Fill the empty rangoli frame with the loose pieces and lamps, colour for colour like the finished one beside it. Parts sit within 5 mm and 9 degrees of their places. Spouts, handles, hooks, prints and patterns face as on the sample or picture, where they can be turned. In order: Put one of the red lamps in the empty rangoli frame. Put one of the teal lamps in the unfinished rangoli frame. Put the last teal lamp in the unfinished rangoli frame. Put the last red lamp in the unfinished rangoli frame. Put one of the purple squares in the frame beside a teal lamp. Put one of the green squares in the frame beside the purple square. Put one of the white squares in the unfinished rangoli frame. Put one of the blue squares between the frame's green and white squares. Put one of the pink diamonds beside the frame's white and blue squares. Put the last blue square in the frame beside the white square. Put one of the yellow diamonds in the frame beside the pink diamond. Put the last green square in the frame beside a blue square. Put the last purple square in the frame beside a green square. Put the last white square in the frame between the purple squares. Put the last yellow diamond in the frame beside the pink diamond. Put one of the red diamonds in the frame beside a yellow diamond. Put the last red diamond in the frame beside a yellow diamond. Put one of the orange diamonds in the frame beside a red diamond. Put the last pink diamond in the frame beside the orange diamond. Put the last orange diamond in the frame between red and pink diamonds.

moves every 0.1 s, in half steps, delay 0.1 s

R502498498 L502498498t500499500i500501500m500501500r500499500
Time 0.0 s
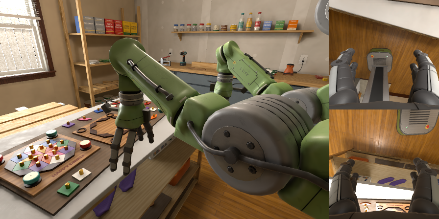C522 R560574419500600500465500406126t518426647i518574647m482574647r482426647e591539354 L480574353500600500534500594126t518574647i518426647m482426647r482574647e528527294

L502488498t500494500i500506500m500506500r500494500
L502472498t500488500i500512500m500512500r500488500
L500448498t500489500i500511500m500511500r500489500
L500428496t500491500i500511500m500511500r500489500
L502428496t500494500i500511500m500511500r500489500
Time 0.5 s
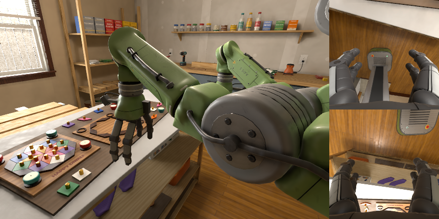C522 R560574419500600500465500406126t518426647i518574647m482574647r482426647e591539354 L480564353500600500535500594105t518561647i518440647m482440647r482560647e527521295

L502446496t500495500i500511500m500511500r500489500
L502466498t500495500i500511500m500511500r500489500
Lt500493500i500511500m500511500r500489500
Lt500492500i500511500m500511500r500489500
Lt500492500i500511500m500511500r500489500
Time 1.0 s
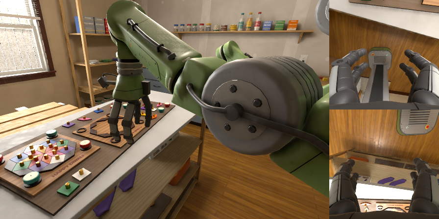C522 R560574419500600500465500406126t518426647i518574647m482574647r482426647e591539354 L480556353500600500534500594078t518551647i518456647m482456647r482544647e527516296

Lt500492500i500505500m500505500r500495500
L502498496t500491500i500505500m500505500r500495500
Lt500491500i500504500m500504500r500496500
Lt500500499i500503500m500503500r500497500 B501499499
Lt500493499i500514498m500514498r500486498 B504497495
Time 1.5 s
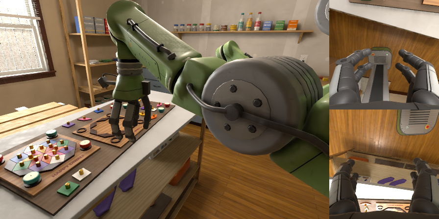C522 R560574419500600500465500406126t518426647i518574647m482574647r482426647e591539355 L480556353500600500535500594058t518539647i518465647m482465647r482535647e527516296

Lt500496500i500501500m500501500r500499500 B508492488
Lt500493500i500507499m500507499r500493499 B514486480
Lt500499500i500494500m500494500r500506500 B520480472
B525474464
B529469457
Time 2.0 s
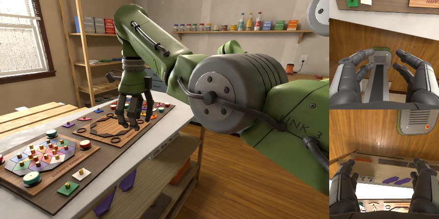C522 R566574432500600500458500409126t518426647i518574647m482574647r482426647e592539366 L481556373500600500542500591050t518534646i518468646m482468646r482532646e522516313

B533465451
B536461446
B540457441
B542454436
B544451433
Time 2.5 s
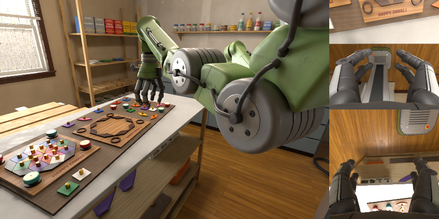C522 R586574464500600500440500420126t518426647i518574647m482574647r482426647e597539393 L490556424500600500560500580053t518534646i518465646m482465646r482535646e518516356

B546449430
B548447428
B549446427
B548446427
B548447427
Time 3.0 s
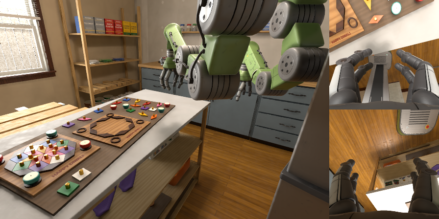C522 R621574497500600500421500439126t518426647i518574647m482574647r482426647e613539426 L518556485500600500579500561053t518534646i518465646m482465646r482535646e527515411

B547449429
B546450431
B543452434
B541455438
B538459443
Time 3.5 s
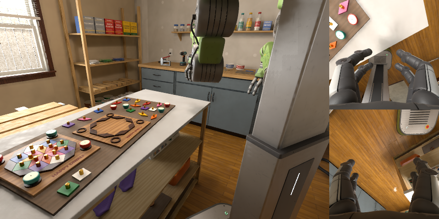C522 R661574519500600500408500461126t518426647i518574647m482574647r482426647e634539451 L557556532500600499592500539053t518534646i518465646m482465646r482535646e547515458

B535463448
B530468455
R496496494 B526472461
B522477468
B517483475
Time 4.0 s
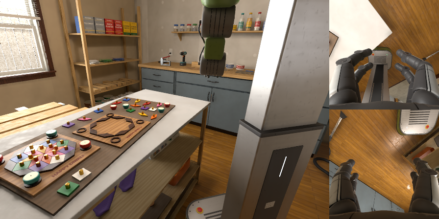C522 R689574527500600500403500477126t518426647i518574647m482574647r482426647e652539464 L589556557500600500597500523053t518534646i518465646m482465646r482535646e567516486

B512489483
B506494491
hold
hold
hold
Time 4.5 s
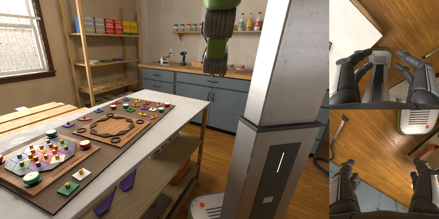C522 R694574527500600500402500480126t518426647i518574647m482574647r482426647e655539467 L595556561500600500598500520053t518534646i518465646m482465646r482535646e571516491

hold
hold
hold
hold
hold
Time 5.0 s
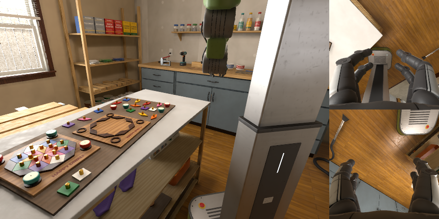C522 R694574528500600500402500480126t518426647i518574647m482574647r482426647e655539467 L596556561500600500598500520053t518534646i518465646m482465646r482535646e571516491

hold
hold
L488502493500496498500
L473508489500490498500e483504487
L451516480498482496500e471512475
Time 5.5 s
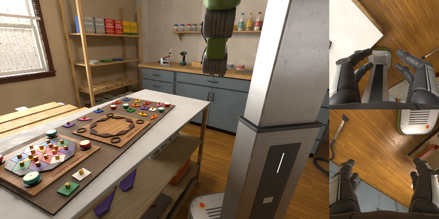C522 R694574528500600500402500480126t518426647i518574647m482574647r482426647e655539467 L593557560501600500597499524053t518534646i518465646m482465646r482535646e570516489

L429524469498474492500e458526468
L408532460496466490500e450530456
L398534459494462490500e448526454
L394536459494462490500e450528456
L394540459494460490500e454530460
